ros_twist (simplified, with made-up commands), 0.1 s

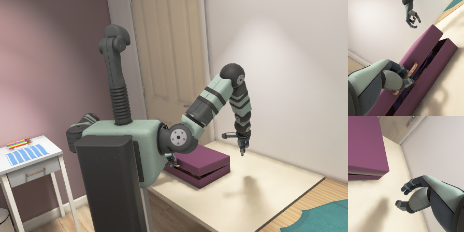R 461 -394 153, -1 0 -100, 100 1 -1, 24, tips 12 21 104, 20 58 105, 6 58 105, -8 34 55. L 436 -42 84, 28 -34 -90, -57 69 -44, 0, tips 14 -36 104, 20 -47 105, 5 -41 105, -9 -35 48. Base. Camera -884 -500 798, 91 29 -30, 27 -96 -11

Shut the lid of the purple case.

right_twist: {linear: {x: 0.000, y: 0.000, z: 0.000}, angular: {x: 0.00, y: 0.00, z: 0.00}}
right_gripper: {position: 0.024}
right_thumb: {thumb_x: 0.000, thumb_y: 0.000, thumb_z: 0.000}
right_index: {index_x: 0.000, index_y: 0.000, index_z: 0.000}
right_middle: {middle_x: 0.000, middle_y: 0.000, middle_z: 0.000}
right_ring: {ring_x: 0.000, ring_y: 0.000, ring_z: 0.000}
left_twist: {linear: {x: -0.005, y: 0.006, z: -0.025}, angular: {x: 0.00, y: 0.00, z: 0.00}}
left_gripper: {position: 0.000}
left_thumb: {thumb_x: 0.000, thumb_y: 0.000, thumb_z: 0.000}
left_index: {index_x: 0.000, index_y: 0.000, index_z: 0.000}
left_middle: {middle_x: 0.000, middle_y: 0.000, middle_z: 0.000}
left_ring: {ring_x: 0.000, ring_y: 0.000, ring_z: 0.000}
cmd_vel: {linear: {x: 0.000, y: 0.000}, angular: {z: 0.00}}
